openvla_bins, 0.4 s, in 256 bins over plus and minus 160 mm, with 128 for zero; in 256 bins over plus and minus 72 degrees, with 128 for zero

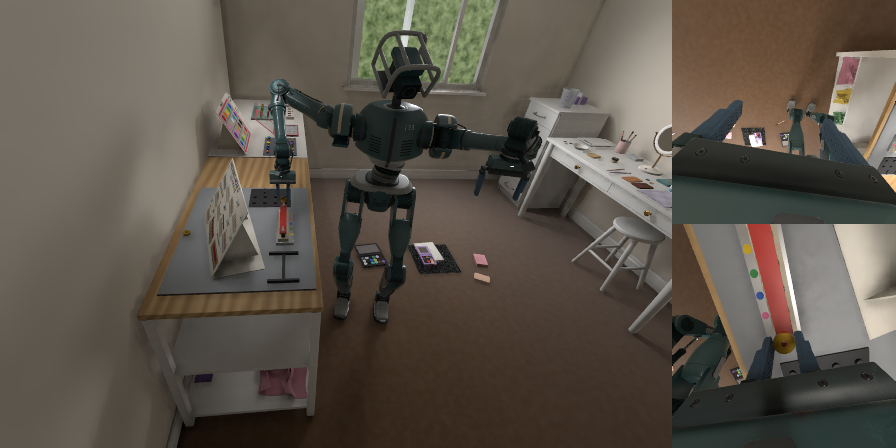R -234 -115 1489, -5 90 44, -99 1 -13, 29. L 505 -96 1057, -7 81 59, -99 -13 6, 110. Base. Camera 906, 7 -81 -59

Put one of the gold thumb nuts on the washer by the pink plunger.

127 133 132 128 128 128 53 128 128 128 128 128 128 255 128 128 128
